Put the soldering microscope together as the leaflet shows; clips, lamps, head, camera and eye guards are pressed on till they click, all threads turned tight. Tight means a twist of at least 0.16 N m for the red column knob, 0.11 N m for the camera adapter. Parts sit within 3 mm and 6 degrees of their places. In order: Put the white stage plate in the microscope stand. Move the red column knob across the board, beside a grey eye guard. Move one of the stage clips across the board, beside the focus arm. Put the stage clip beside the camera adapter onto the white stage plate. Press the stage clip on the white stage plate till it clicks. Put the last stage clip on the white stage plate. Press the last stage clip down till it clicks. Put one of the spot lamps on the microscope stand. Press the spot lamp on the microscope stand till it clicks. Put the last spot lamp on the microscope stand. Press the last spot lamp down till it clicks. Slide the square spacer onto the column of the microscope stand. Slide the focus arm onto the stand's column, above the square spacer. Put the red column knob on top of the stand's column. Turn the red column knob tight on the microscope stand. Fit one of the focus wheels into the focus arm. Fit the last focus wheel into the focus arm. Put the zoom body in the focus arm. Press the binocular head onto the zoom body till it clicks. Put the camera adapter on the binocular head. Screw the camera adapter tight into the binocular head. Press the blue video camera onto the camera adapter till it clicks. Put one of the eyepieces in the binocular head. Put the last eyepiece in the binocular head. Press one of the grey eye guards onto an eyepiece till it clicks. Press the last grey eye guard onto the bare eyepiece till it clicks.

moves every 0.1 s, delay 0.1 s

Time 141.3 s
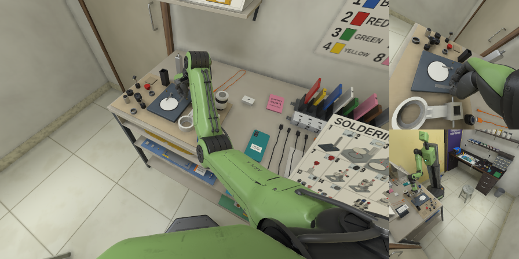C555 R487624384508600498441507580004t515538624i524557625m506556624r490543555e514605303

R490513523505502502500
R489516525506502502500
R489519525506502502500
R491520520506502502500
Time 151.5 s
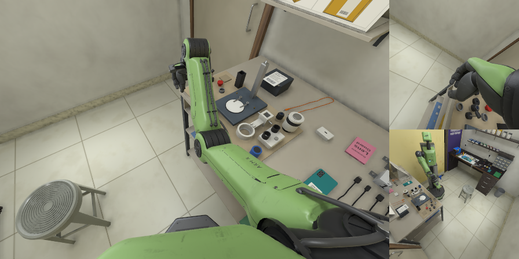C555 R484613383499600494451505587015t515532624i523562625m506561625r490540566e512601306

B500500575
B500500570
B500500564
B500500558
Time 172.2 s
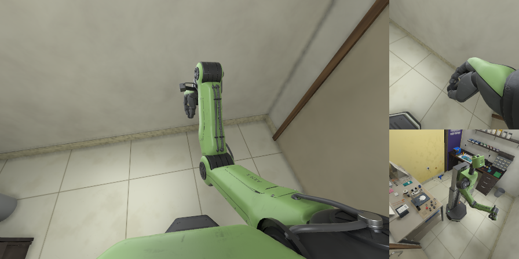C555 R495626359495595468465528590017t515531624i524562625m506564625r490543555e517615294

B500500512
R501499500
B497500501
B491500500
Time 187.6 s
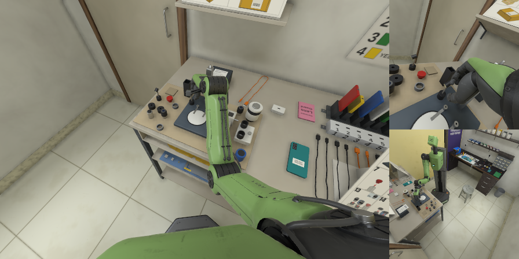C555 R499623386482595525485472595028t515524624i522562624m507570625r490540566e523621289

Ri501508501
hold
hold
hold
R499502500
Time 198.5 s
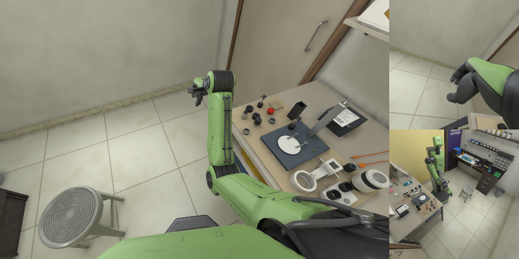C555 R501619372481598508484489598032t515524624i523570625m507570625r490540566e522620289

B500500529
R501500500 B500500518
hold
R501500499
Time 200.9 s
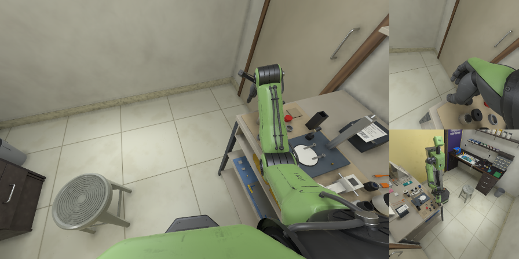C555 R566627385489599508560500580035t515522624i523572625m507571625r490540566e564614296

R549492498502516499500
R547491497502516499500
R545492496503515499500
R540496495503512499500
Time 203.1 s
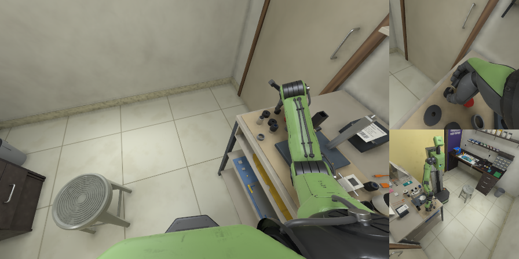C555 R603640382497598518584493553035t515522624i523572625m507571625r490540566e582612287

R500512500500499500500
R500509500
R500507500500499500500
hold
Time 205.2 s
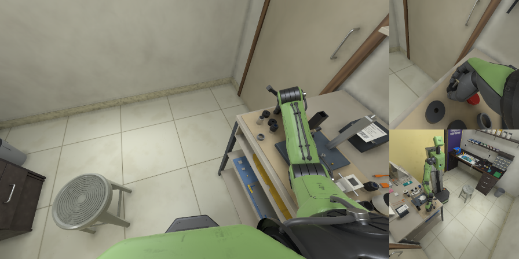C555 R602646382496598518583493555021t515528625i524564625m506564626r490540566e581614286

Rt502518495i499495498m500492497r500500497
Rt501512497i499495499m500494498
Rt501512497i499494499m499493498r500500497
Rt501513496i499493498m499493497r500500497
hold
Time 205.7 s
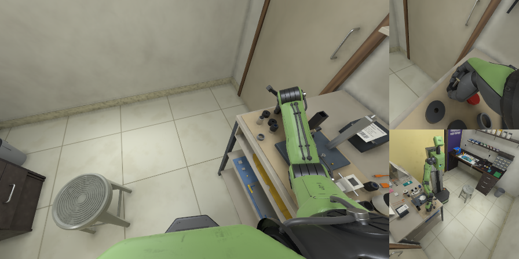C555 R602646382496598518583493555018t515531624i524565625m506563625r490540563e581614286

Rm500493497r500500497
R498497500i499494498r500501497
R495493501
R490488504500499501500r500501497
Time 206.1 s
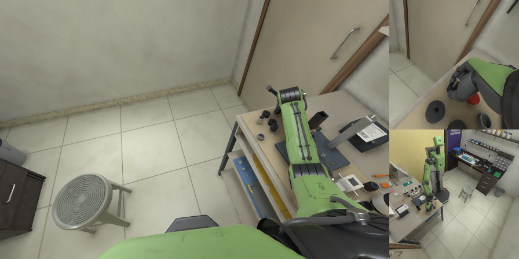C555 R602645382496598518583493555018t515531624i524564625m506563625r490541559e581614286

R484486506499499502500
R475486509498497503500
R466488511497495504500r500501499
R460489513497493505500
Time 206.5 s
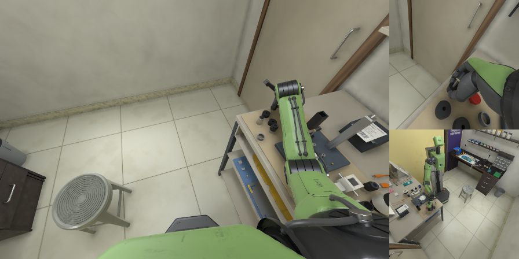C555 R595640384492598517582497557018t515531624i524564625m506563625r490542556e578613290

R455489514497491505500
R453488514497490505500
R452486513498490505500
R452483511498490505500
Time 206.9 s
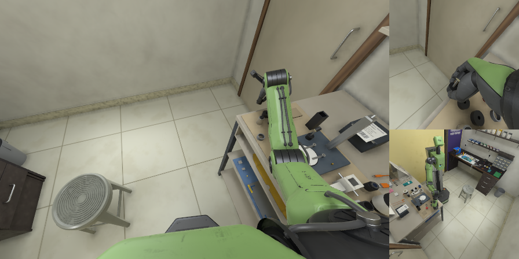C555 R574634390483598510573506568018t515531624i524564625m506563625r490543556e564611299

R452482510498490504500
R453481509498489504500
R453480508498489504500t500513497r500501500
R453478507499489504500
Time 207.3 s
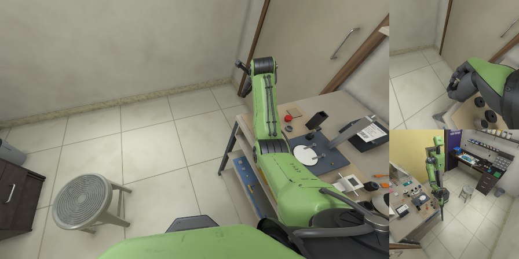C555 R556628393476597505563512577018t515531624i524564625m506563625r490543556e556609304

R454477505499488503500
R454475503499488503500
R454474502499488503500
R455474500500488502500
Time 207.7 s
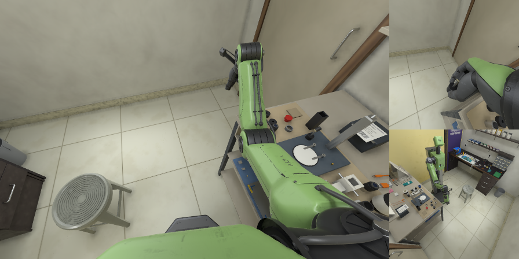C555 R533616395471596497546516587018t514531624i524564625m506563625r490543556e542602311

R456473498500487502500
R456471497500487502500
R457471495500487501500
R457471493501487501500
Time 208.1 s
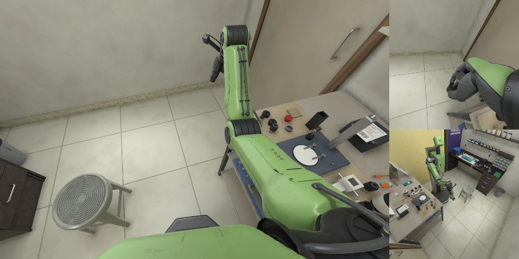C555 R515604394470595492528517595018t514531624i524564625m506563625r490543556e531595315

R458470492501487501500
R459469490501487501500
R459469488501486500500
R460469486501486500500
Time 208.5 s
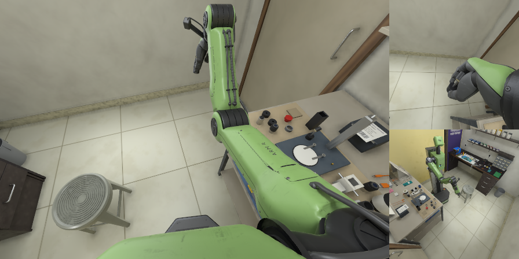C555 R499593391471595488511516598018t514531624i524564625m506563625r490543556e523589316

R461469484502486500500
R464470483502487499500
R468473484502488499500
R473478486502490499500
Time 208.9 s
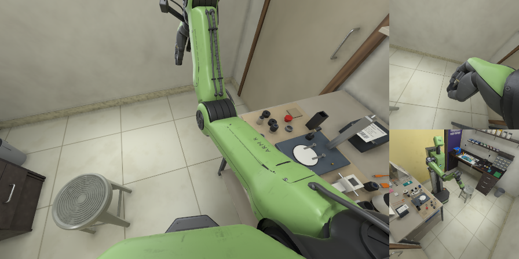C555 R483580384475596485490513599018t514531624i524564625m506563625r490543556e513581317

R479483488501492499500
R486489491500495500500
R494495495500498500500
hold
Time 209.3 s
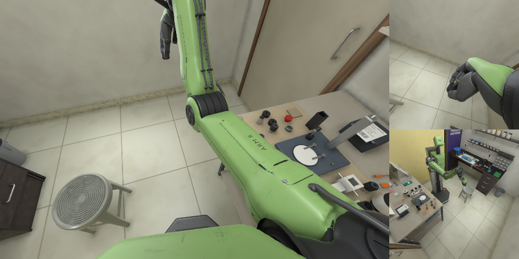C555 R474572379479596484479512597018t514531624i524564625m506563625r490543556e507575316

hold
hold
hold
hold
hold
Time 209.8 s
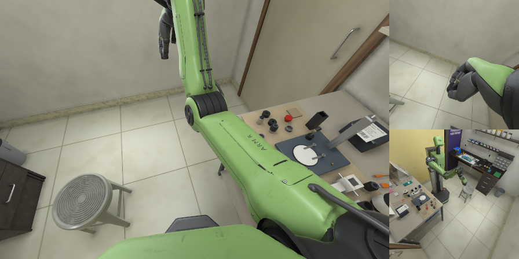C555 R474572379478596484478512597018t514531624i524564625m506563625r490543556e507575316

R500501500m500494498
hold
hold
hold
B500500499
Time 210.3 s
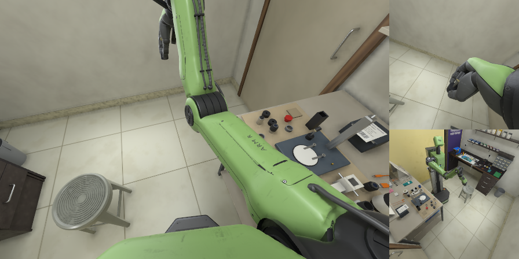C555 R474572379478596484478512597018t514531624i524564625m506563625r490543556e507576316

B500500494
B500500486
B500500478
B500500470
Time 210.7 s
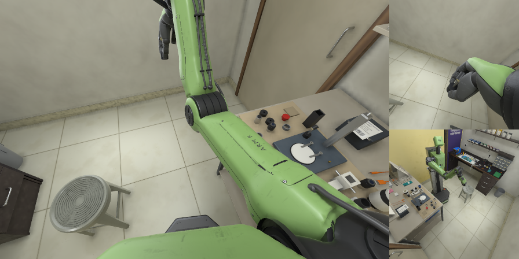C555 R474572379478596484478512597018t514531624i524564625m506563625r490543556e506576316

B500500464
R501499499 B500500457
B500500451
R501500500 B500500445
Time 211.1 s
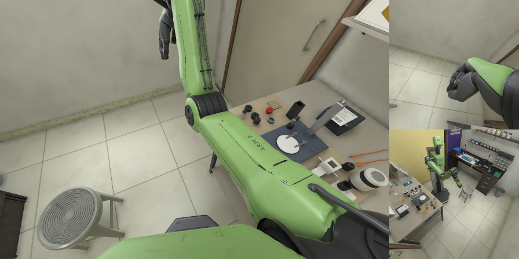C555 R474572379478596484478512597018t514531624i524564625m506563625r490543556e505576316

B500500440
B500500434
B500500430
B500500426
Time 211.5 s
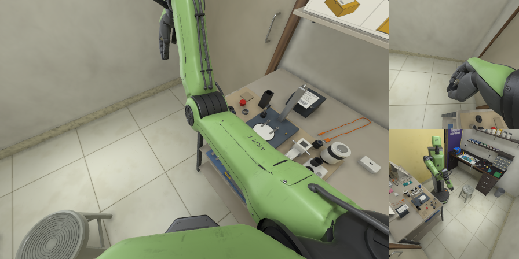C555 R474572379479596484478512597018t514531624i524564625m506563625r490543556e504576316

B500500423
R501499500 B500500420
B500500418
B500500417
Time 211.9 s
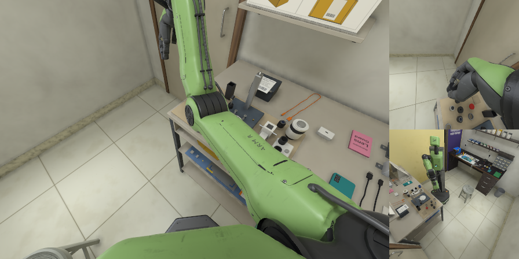C555 R474572379479596484479512597018t514531624i524564625m506563625r490543556e504576316

B500500416
B500500416
B500500416
B500500418
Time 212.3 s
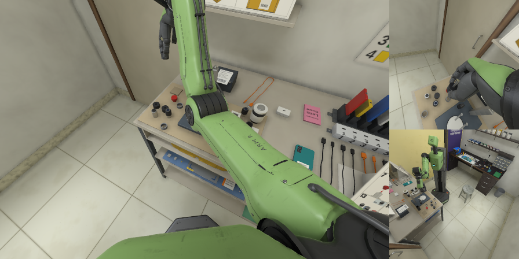C555 R474572379479596484478512597018t514531624i524564625m506563625r490543556e504576316

B500500419
B500500422
B500500426
B500500430
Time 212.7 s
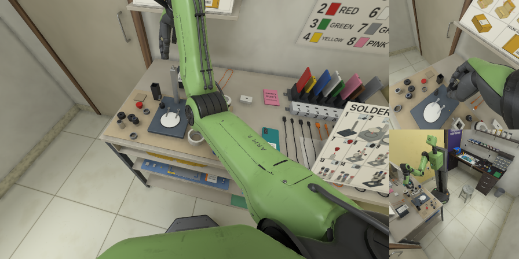C555 R474572379478596484478512597018t514531624i524564625m506563625r490543556e504576316

B500500434
R500500500 B500500439
B500500444
B500500449
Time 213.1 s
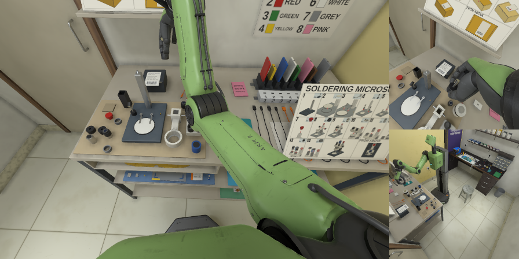C555 R474572379478596484478512597018t514531624i524564625m506563625r490543556e505576316

R499499500 B500500456
B500500463
B500500470
R499500500 B500500477
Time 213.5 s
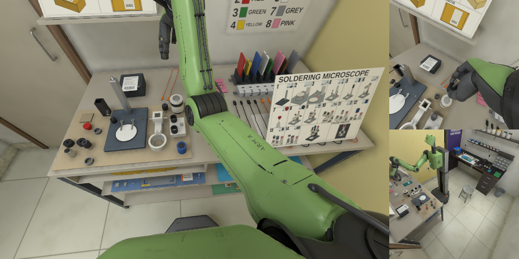C555 R474572379478596484478512597018t514531624i524564625m506563625r490543556e507576316

B500500484
R499500500 B500500492
B496500498
B485500501
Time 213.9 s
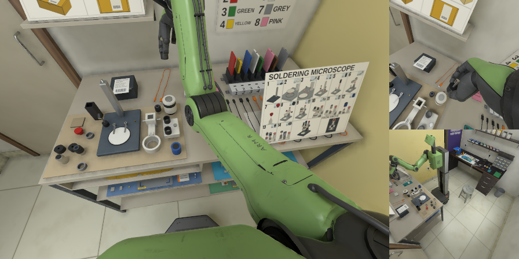C555 R474572378478596483478512597018t514531624i524564625m506563625r490543556e507576315

B470500501
B456500501
B447500500
B444500501
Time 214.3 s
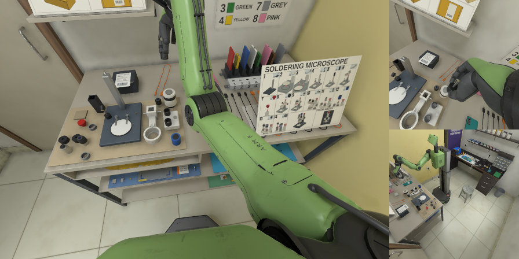C555 R474572378478596483478512597018t514531624i524564625m506563625r490544556e506575319

B447500501
B455500501
B467500500
B482500500
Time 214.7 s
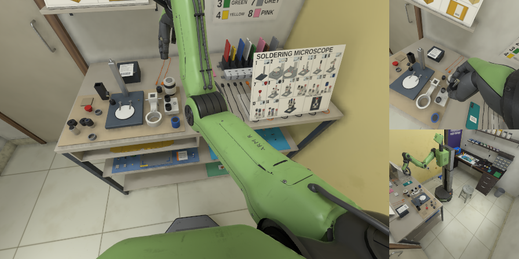C554 R474571379478596484478511597018t514531624i524564625m506563625r490543556e507576317

B495500506
B501500520
R498502503 B501500539
R497500499500499500500 B500500553
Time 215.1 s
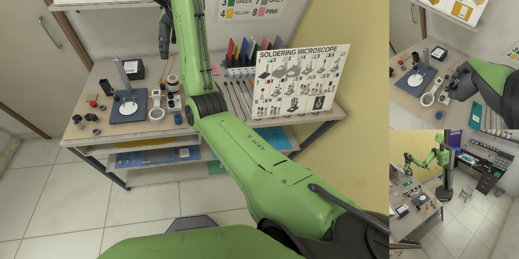C555 R474572379478596483478512597018t514531624i524564625m506563625r490543556e508576315

R497498497t502514495i499493498 B500500559
Rt501513496 B500500555
B500500545
B500500528
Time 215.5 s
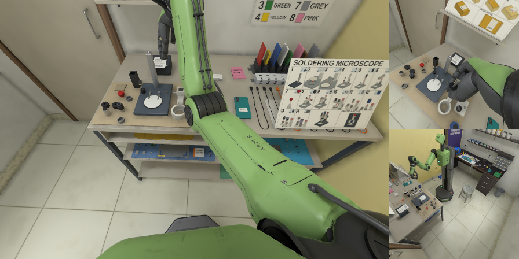C555 R473572379479596484478512597018t514531624i524564625m506563625r490543556e508575316

hold
R502499499
hold
hold
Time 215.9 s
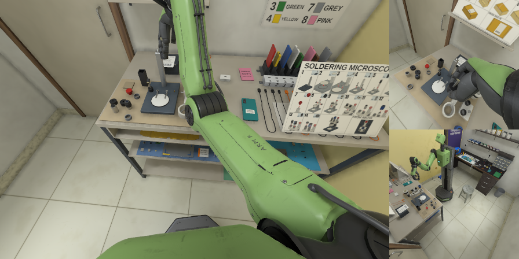C555 R474572379479596484478511597018t514531624i524564625m506563625r490543556e506575316

hold
R499500499500500500500
hold
hold
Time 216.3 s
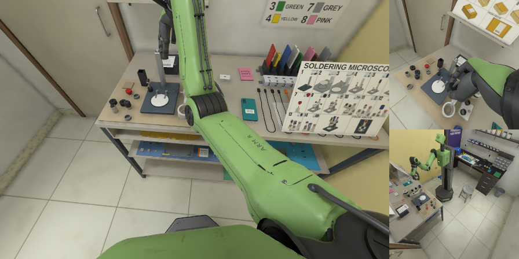C555 R474572379479596484478511597018t514531624i524564625m506563625r490543556e507576316

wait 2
R500500500
R500503500e500504500
R500508500e500509500
R500513500e500513500
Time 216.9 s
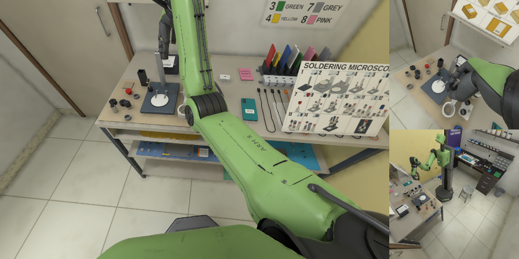C555 R474572379479596484478511597018t514531624i524564625m506563625r490543556e507576316

R500517500e500517500
R500522500e500522499
R500526500e500525499
R500527500e500526499
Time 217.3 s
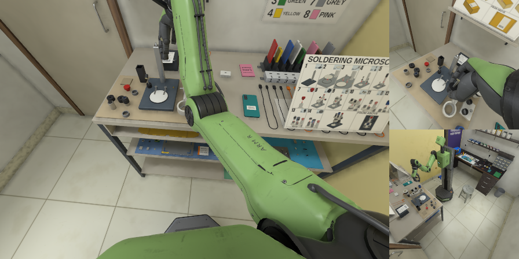C555 R474572379479596484478511597018t514531624i524564625m506563625r490543556e507578316

R500525499e500525499
R499522499e500523500
R499522499e500522500
R500522500e500522500
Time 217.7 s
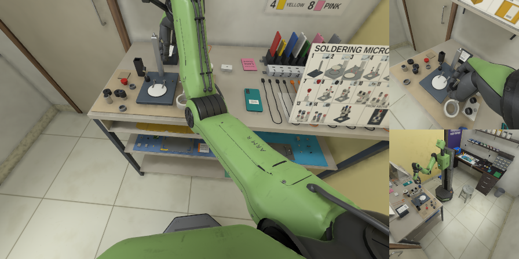C555 R474573379478596484478511597018t514531624i524564625m506563625r490543556e507578316

R500523500e500522500
R500522500e500522500
R500522500e500522500
R500522499e500522500
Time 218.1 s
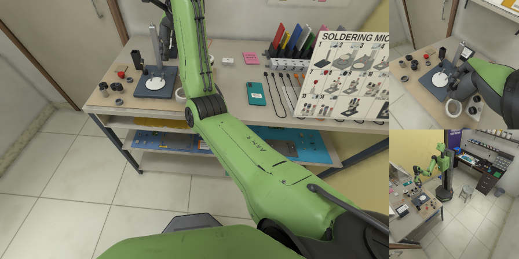C555 R474573379478596484478512597018t514531624i524564625m506563625r490543556e507578316

R500523499e500523500
R500523500e500522500
R499523500e500522500
R499521500e500522500
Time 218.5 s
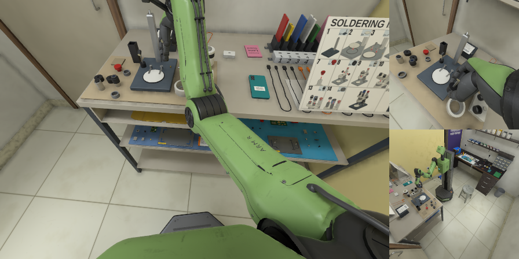C555 R474573379478596484478512597018t514531624i524564625m506563625r490543556e507578316

R500522500e500522500
R500523500e500523500
R500523500e500523500
R500522499e500522500
